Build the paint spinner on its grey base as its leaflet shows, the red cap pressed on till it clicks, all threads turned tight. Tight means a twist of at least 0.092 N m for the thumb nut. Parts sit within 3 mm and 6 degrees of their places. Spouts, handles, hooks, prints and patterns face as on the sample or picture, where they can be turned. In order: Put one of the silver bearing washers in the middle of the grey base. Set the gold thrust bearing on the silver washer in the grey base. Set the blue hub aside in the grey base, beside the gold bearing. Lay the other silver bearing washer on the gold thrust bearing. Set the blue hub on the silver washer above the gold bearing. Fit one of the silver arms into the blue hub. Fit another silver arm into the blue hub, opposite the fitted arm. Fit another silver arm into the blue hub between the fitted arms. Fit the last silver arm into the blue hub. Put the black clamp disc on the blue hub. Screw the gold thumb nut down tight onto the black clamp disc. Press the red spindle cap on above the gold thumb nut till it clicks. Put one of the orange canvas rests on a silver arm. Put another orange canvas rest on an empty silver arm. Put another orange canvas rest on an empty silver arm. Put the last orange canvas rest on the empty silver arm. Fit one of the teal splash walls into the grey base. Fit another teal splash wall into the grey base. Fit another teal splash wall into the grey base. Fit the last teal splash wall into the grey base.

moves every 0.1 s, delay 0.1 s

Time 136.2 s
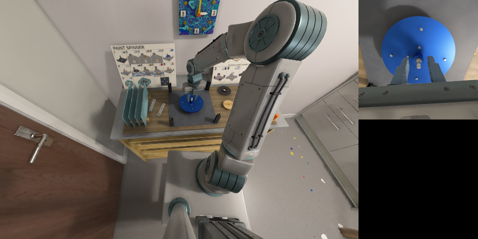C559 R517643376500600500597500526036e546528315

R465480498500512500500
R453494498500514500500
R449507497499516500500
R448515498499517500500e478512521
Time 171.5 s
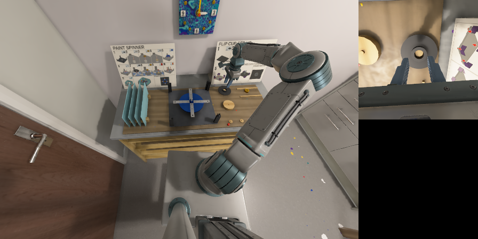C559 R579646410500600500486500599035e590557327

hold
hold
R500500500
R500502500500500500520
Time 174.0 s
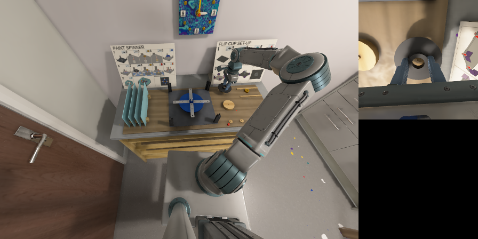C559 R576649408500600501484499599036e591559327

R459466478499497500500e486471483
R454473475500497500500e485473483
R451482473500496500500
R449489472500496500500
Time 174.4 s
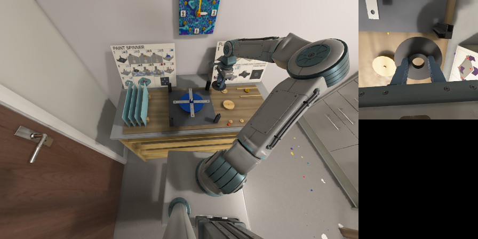C559 R559636399500600500481500598036e585547321

R448494472499496500500
R448498472499496501500
R448499472499496501500
R449499471500496501500e482488497
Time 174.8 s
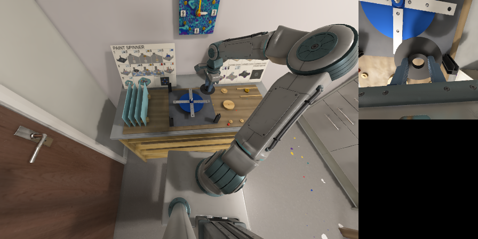C559 R539634387500600500475500597036e577539317

R453500474500496500500
R460503478500496500500
R470505484
R480506489
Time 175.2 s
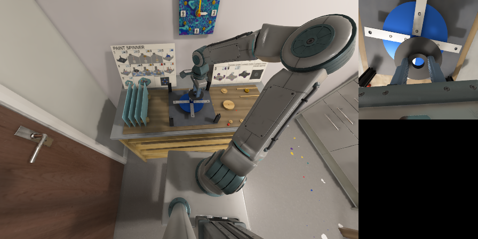C559 R521635378500600500470500595036e569534316

R489505494500499500500
R495503498
hold
hold
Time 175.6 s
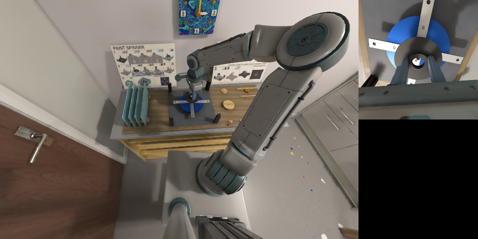C559 R517637375500600500469500595036e566534317

hold
hold
R501508500
R501515500
R500518500
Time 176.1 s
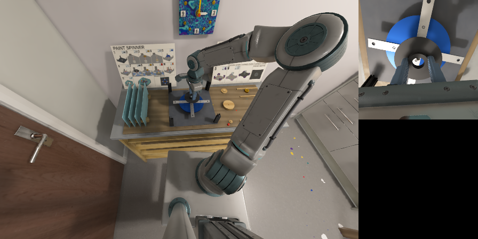C559 R517639375500600500469500595036e566534318

R499515500
R500513500
R500511500
R500510500
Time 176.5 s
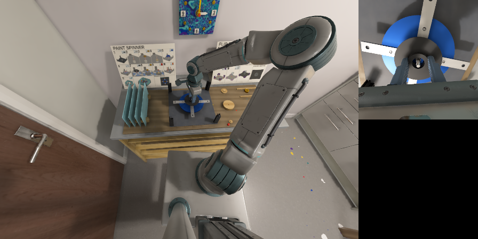C559 R517645375500600500469500595036e566537321

R500509500
R500506500
hold
hold
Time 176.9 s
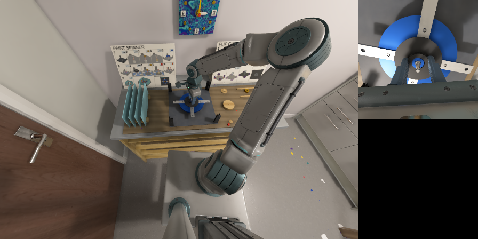C559 R517648375500600500469500595036e566538323

hold
hold
hold
R501500500
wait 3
R500500499500500500518
hold
hold
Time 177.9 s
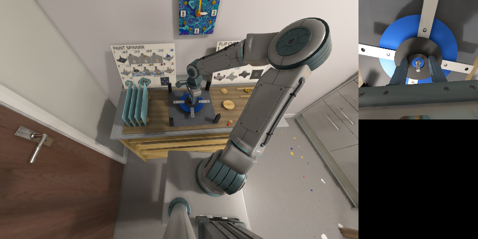C559 R517648375500600500469500595053e566538323

hold
R502497501500501500500
R505490502500502500500
R514488505500507501500
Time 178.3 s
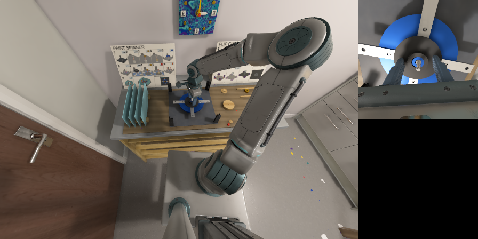C559 R518647375500600500470500595054e566538323

R526492509500513501500e512499491
R537498512499517500500e515502493
R542500514499519500500
R543500514500520500500
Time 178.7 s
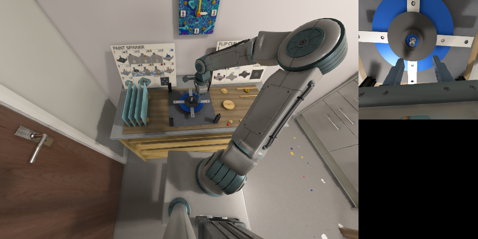C559 R529644379500600499487501599054e570537319

R544500514501521500500
R544500514500521500500
R543500514500520500500
R543500515500520499500
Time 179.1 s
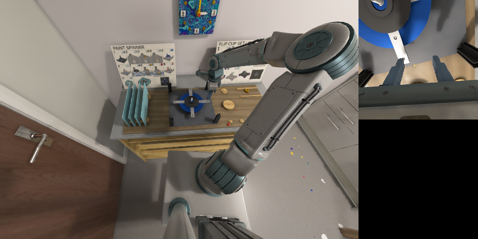C559 R546644385499600500516501599054e575537317

R543499514500520499500
R543499514500520500500e513508500
R544500514500520500500e515510501
R544501514500521500500
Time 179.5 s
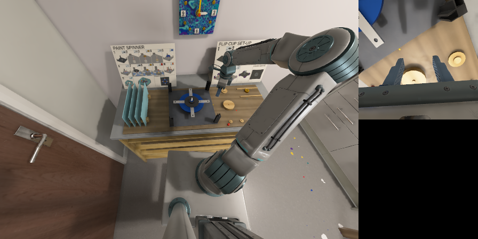C559 R563644390499600500542501591054e579540317

R543500515500521500500
R543500514500520500500
R544499514500520499500
R543500514500520499500
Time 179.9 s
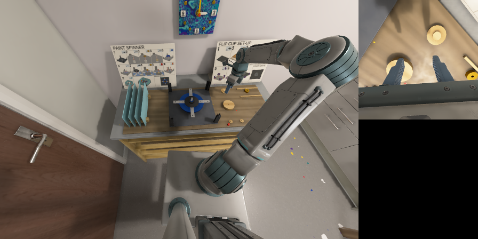C559 R581644396499600500566501575054e584544318

R543500515500520499500
R543501514500520500500
R543502514501521500500
R543504514501520500500e513522510
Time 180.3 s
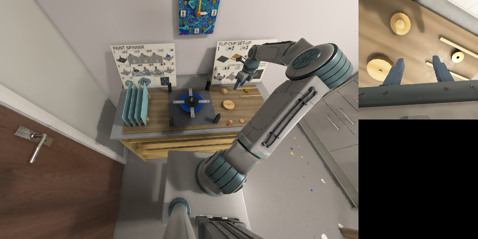C559 R598644402500600499584501554054e588550321

R542506514500520500500e513525512
R539508513500518500500
R533508511500516499500
R525507509500512499500
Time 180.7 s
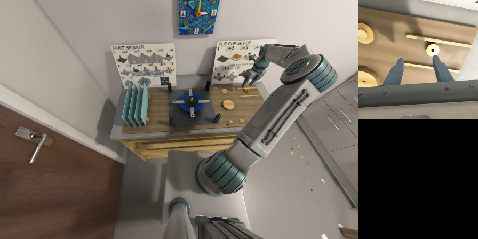C559 R614647407499600500596501530054e592559326

R518505506500509499500
R511504503500505500500
R505501501
hold
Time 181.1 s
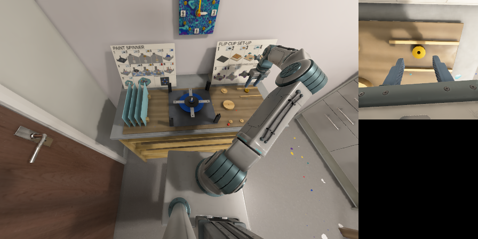C559 R621649410500600500598500519054e594565330

hold
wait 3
R499500501
hold
hold
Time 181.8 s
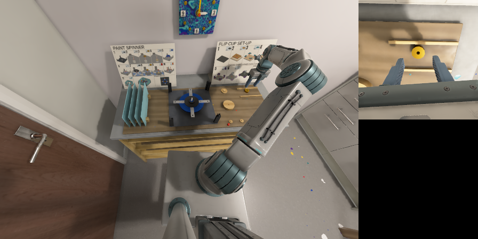C559 R621649410500600500598500519054e594565330

hold
R500509500500503500493
R500519500500506500500
R500525500500507500500
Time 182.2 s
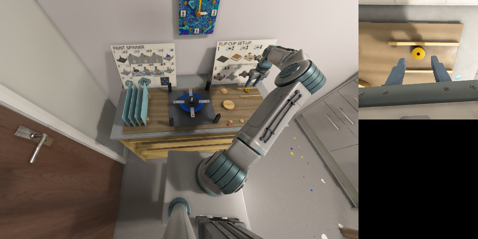C559 R621651410500600500599500516047e594566330

R500523500500507500500
R500520500
R500515501
R500509500
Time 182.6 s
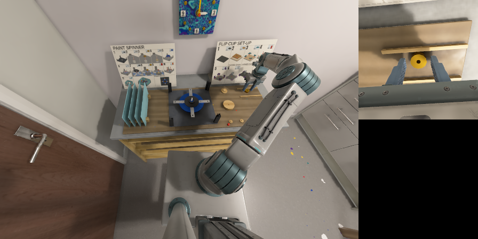C559 R621660410500600500600500509047e594569332

hold
hold
hold
R500499500500500500476
hold
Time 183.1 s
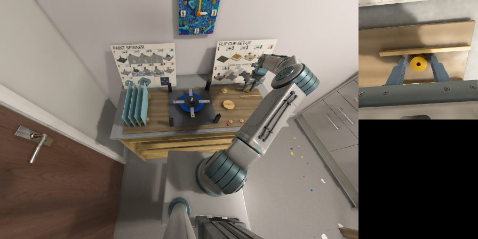C559 R621661410500600500600500509047e595570332

hold
R500500500
R499495500
R498487499500498500493
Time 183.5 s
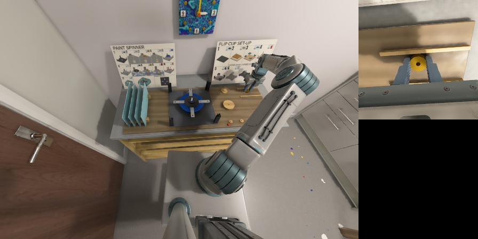C559 R621661410500600500600500509029e595570332

R493480498501494500504
R486479495500487500500
R479479493500482500500
R476480492500480500500e497480487
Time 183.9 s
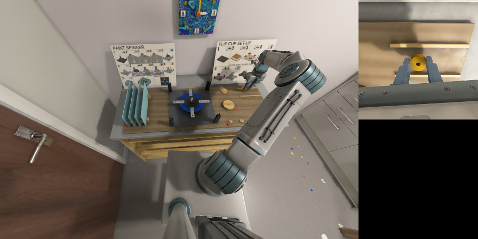C559 R617654409500600500598500521029e594565330

R476480492500480500500
R477480492500479500500
R477481493500479500500
R476483492500479500500
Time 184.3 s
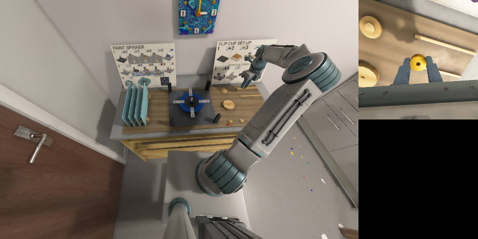C559 R608646406500600500588500548029e592557325

R476486492500479500500
R476488492500479500500
R476489492500479500500
R477491492499479500500
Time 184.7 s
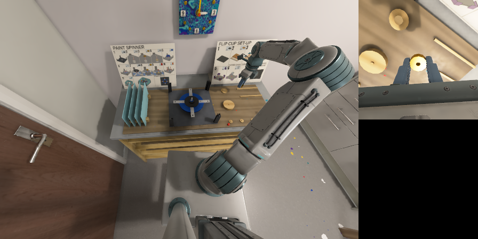C559 R598640402500600500571500571029e589551321

R477492492499479500500
R476495493500480500500
R476496492500480500500e500493492
R476496492500479500500
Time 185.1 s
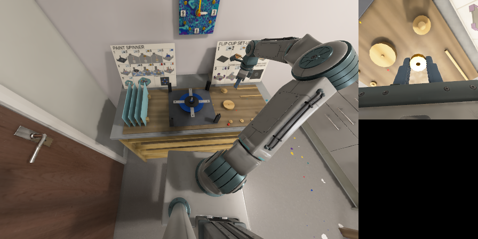C559 R589638399500600500548500588029e587547318

R477498492500479500500
R477499493500479501500
R476499492500479500500
R477499492500479500500
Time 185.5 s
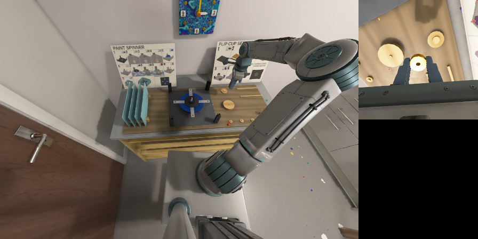C559 R579637396500600500520500598029e587545316

R476499492500480500500
R476499492500480500500
R481499494500484500500
R490499497500491500500
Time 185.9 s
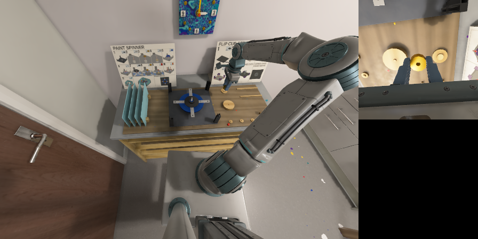C559 R570637393500600500492500600029e586543314

hold
hold
hold
R491500496500492500500
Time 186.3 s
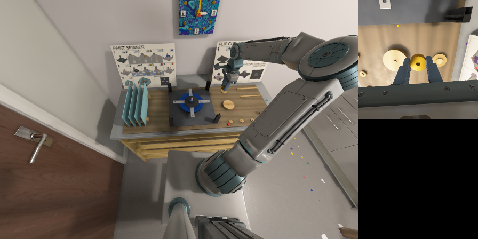C559 R568637393500600500487500599029e586542314

R482500494500484500500
R476499492500479500500
R475499492500479500500
R476499492500479500500e501501500
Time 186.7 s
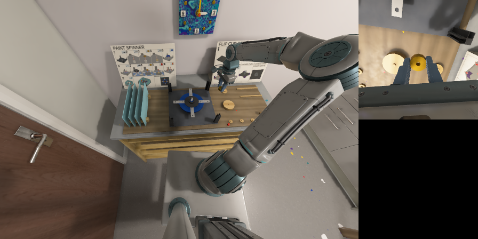C559 R562637390500600500466500594029e585542314

R476499492500479500500
R477499492500479500500
R477499492500479500500
R476499492500479500500
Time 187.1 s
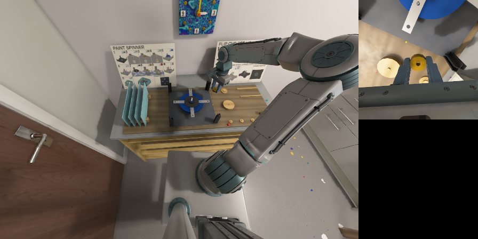C559 R552636387500600500441500580029e585541314

R476500492499479500500
R476500493499480500500
R476500493500480500500
R477499492500479501500
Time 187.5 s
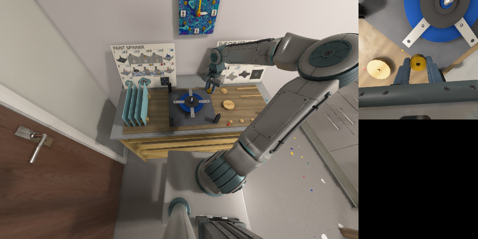C559 R542636384500600500420501560029e584542315

R477499492500479501500
R477500492500479500500
R476500492500479500500
R476499492500479500500e499505508
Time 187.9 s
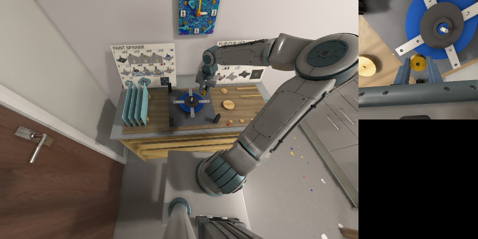C559 R533636381500600500406500534029e583542317

R477500492500480500500e499506509
R477501493500480500500e498506510
R477501493500480500500
R480501493500482500500
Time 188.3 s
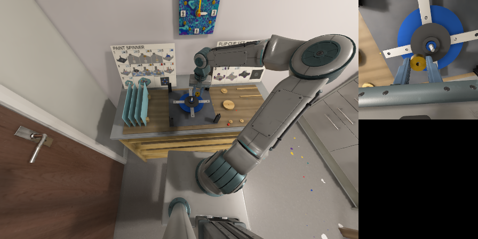C559 R524637378500600500400500507029e582544320

R483502494500485500500
R488502496500489500500
R492501497500493500500
R496501498
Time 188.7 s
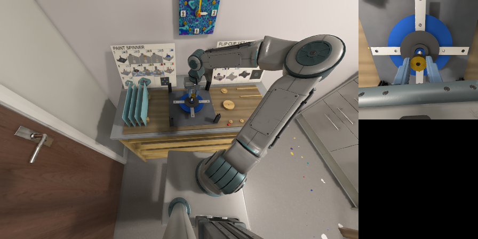C559 R518637376500600500401500487029e581546323

hold
R500500500
hold
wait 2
R500502500
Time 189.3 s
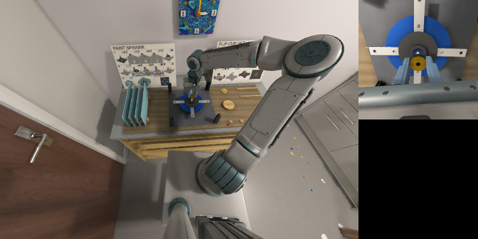C559 R517637375500600500401500486029e580546324

R501504499500499500500
R500507499
R500507500
hold
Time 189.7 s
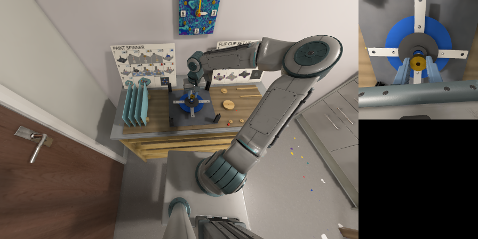C559 R517639375500600500401500485029e580547324

hold
hold
R500505500
R500510500500504500500
R500510500499523500500
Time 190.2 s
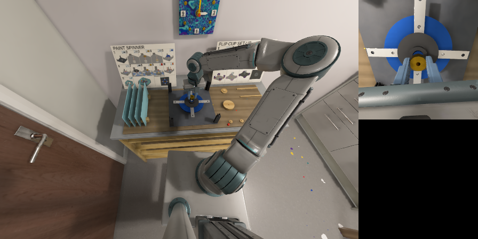C559 R517641375500600500401500485029e580547325

R500505500500544500500
R500501500500557500500e481482492
R500500500501560500500
R501501500500560500500
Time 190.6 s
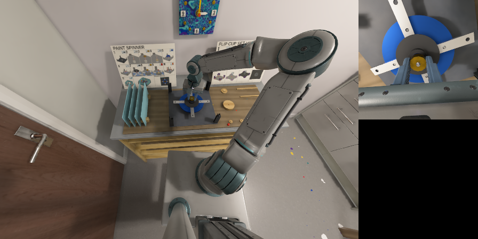C559 R517643375500600499406500534029e575543324

R500501500500560500500
R501500500500560500500
R501501500500560499500e478487494
R501501500500559499500
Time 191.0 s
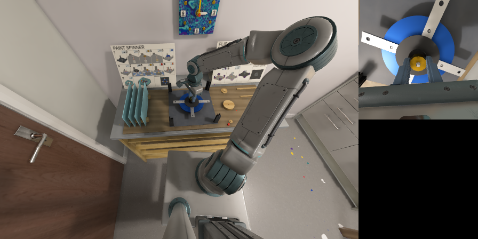C559 R517644375500600500462500592029e565536321

R501501500500559500500
R501501500500560499500
R501501500500560499500
R501501500500560500500
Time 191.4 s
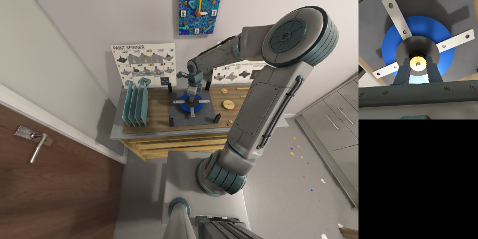C559 R517644376500600500542500591029e557531318

R501501500500560500500
R501501500499560499500
R501501500499560500500e485496498
R500501499500559500500
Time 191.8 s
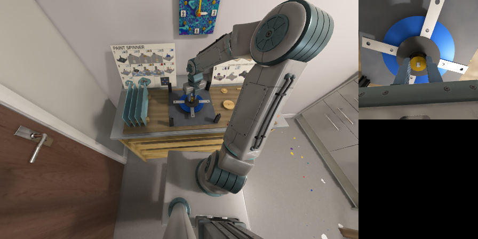C559 R517644376500600500595500530029e548528316

R500501499500559499500
R500501499499560500500
R500501499500560500500
R500501499500560499500
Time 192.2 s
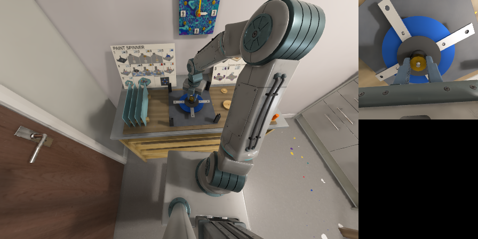C559 R517644375500600500587500451029e542527314

R500501499499559500500
R499501499499559500500e489500499
R499501499499560499500
R499501499499560500500
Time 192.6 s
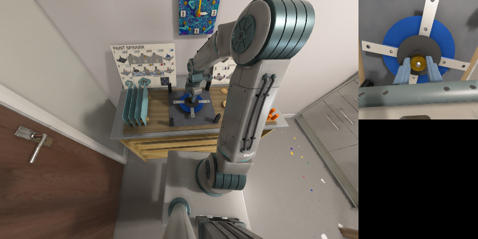C559 R517644375500600500523500403029e536526313

R499501500499560500500
R499501500499559500500
R499501500499560500500
R499501500499560500500
